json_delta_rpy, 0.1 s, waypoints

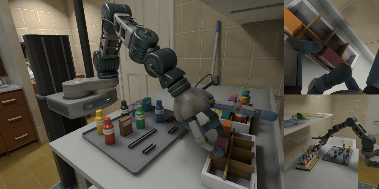R 750 -10 70, 63 4 -78, 6 -100 0, 55, tips 0 -39 157, 126 0 136, 0 35 157, 24 0 99. Base. Camera 808 -384 315, -60 74 -30, 79 61 -6

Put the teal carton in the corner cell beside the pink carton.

{"arm": {"position": {"x": 0.6, "y": 0.4, "z": 1.2}, "rotation": {"roll": 0.5, "pitch": 0.0, "yaw": 0.1}, "grip": 0.37, "thumb": {"thumb_x": 0.0, "thumb_y": -0.8, "thumb_z": 0.0}, "index": {"index_x": 0.9, "index_y": 0.0, "index_z": -0.4}, "middle": {"middle_x": 0.0, "middle_y": 3.4, "middle_z": 0.7}, "ring": {"ring_x": -0.1, "ring_y": 0.0, "ring_z": 0.0}}, "base": {"forward": 0.4, "left": 0.0, "turn_left": 0.0}}
